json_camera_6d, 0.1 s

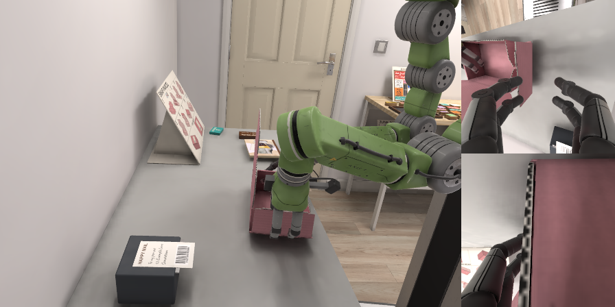R 116 92 1082, -79 53 31, -7 42 -90, 4, tips 19 -9 147, 18 11 146, -18 10 146, -18 -10 146. L 111 140 726, -2 68 73, -9 73 -68, 51, tips 18 34 146, 18 -33 146, -18 -33 146, -18 33 146. Base. Camera 543, 6 -91 -40
{"right": {"position": [0.116, 0.092, 1.082], "rotation": [0.605, 0.740, 0.296, -0.072, 0.421, -0.904], "gripper": 0.004, "thumb": [0.019, -0.009, 0.147], "index": [0.018, 0.011, 0.146], "middle": [-0.018, 0.010, 0.146], "ring": [-0.018, -0.010, 0.146]}, "left": {"position": [0.111, 0.140, 0.726], "rotation": [0.995, 0.082, -0.051, -0.095, 0.728, -0.679], "gripper": 0.051, "thumb": [0.018, 0.034, 0.146], "index": [0.018, -0.033, 0.146], "middle": [-0.018, -0.033, 0.146], "ring": [-0.018, 0.033, 0.146]}, "base": [0.000, 0.000, 0.000]}

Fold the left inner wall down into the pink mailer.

{"right": {"position": [0.116, 0.099, 1.089], "rotation": [0.565, 0.766, 0.307, -0.089, 0.426, -0.900], "gripper": 0.000, "thumb": [0.019, 0.005, 0.140], "index": [0.018, -0.007, 0.137], "middle": [-0.018, -0.008, 0.137], "ring": [-0.018, 0.010, 0.137]}, "left": {"position": [0.108, 0.164, 0.732], "rotation": [0.995, 0.082, -0.050, -0.094, 0.730, -0.677], "gripper": 0.042, "thumb": [0.018, 0.028, 0.145], "index": [0.018, -0.025, 0.145], "middle": [-0.018, -0.025, 0.145], "ring": [-0.018, 0.025, 0.145]}, "base": [0.000, 0.000, 0.000]}
